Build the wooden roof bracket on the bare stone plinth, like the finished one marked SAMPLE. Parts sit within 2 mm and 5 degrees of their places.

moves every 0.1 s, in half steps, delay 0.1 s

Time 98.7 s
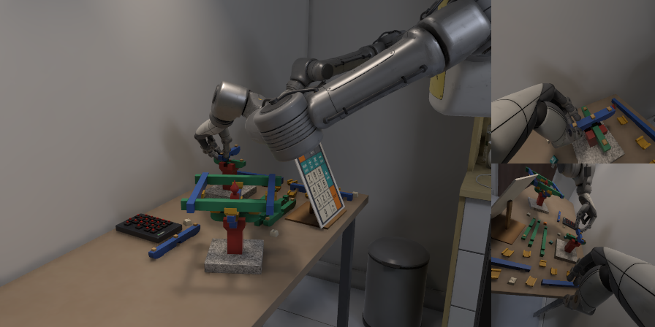C517 R530595624500600500420500440026t515530634i525572636m507572635r489543571e631527670 L483596573525590535585496447010t516464634i526438635m507438635r489454560e521551457

L503506500495500504500t498487496
L503506500t498487496
L503508497t498487496
L502510496t498487496
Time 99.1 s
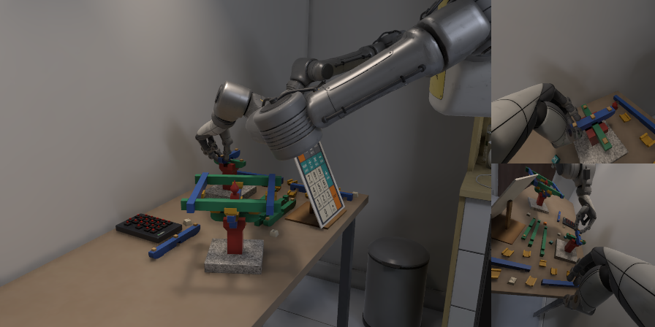C517 R530595624500600500420500440026t515530634i525572636m507572635r489543571e631527670 L483598573523592531585497448010t516464634i526438635m507438635r489454560e522551459

L500510497t498487496
L502512499t498487496
L503512497t498487496
L503508497t498487496
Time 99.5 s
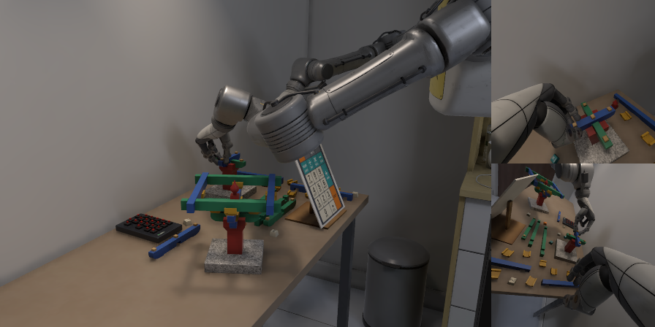C517 R530595624500600500420500440026t515530634i525572636m507572635r489543571e631527670 L483601573523592531585497448010t516464634i526438635m507438635r489454560e523553459

L500502497t498487496
Lt498487496
Lt498487496
Lt498487496
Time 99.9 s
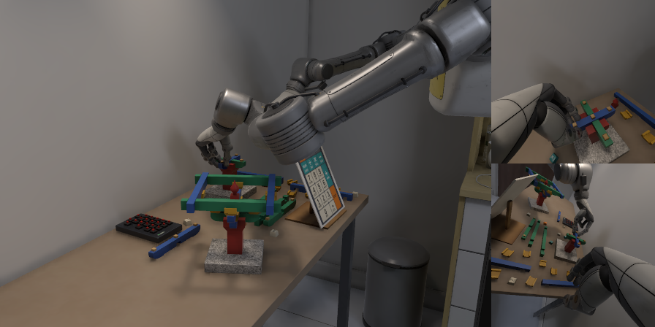C517 R530595624500600500420500440026t515530634i525572636m507572635r489543571e631527670 L483602573523592531585497448010t516464634i526438635m507438635r489454560e523553459

Lt499493498i499504499m500503499
Lt500499500i500501500m500501500
L503498497t500501500i500499500m500499500
hold
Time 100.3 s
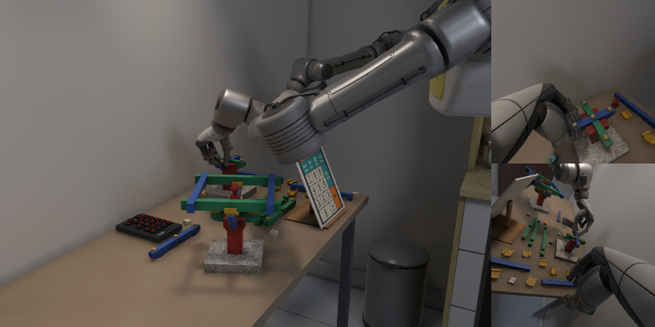C517 R530595624500600500420500440026t515530634i525572636m507572635r489543571e631527670 L483602573523592531585497448011t516465634i526437636m507438636r489454560e523553459

Lt500501500i500499500m500499500
Li500499500m500499500
Lt499504500i500496500m500495500
Lt499506500i500493500m500492500r500502505
